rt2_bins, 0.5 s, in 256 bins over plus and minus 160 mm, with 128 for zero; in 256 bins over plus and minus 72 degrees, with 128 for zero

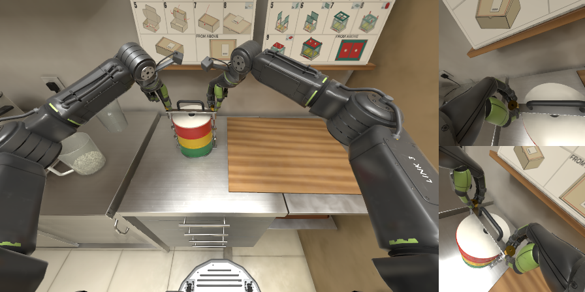R 620 21 226, -9 17 -98, 91 42 -1, 16, tips 15 32 123, 24 63 125, 6 64 125, -10 40 63, -21 39 57. L 625 198 228, 8 -17 -98, -90 -43 0, 16, tips 17 -32 124, 23 -63 124, 6 -64 125, -10 -40 63, -21 -39 57. Base. Head 0 46. Camera 106 1 541, 69 0 -72, 0 -100 0

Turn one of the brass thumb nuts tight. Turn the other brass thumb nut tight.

0 127 129 128 128 127 41 254 127 118 135 128 132 131 128 132 131 128 129 124 128 129 125 127 129 128 127 128 41 254 127 129 129 128 129 128 128 130 128 128 128 125 128 127 126 128 128 128 128 128
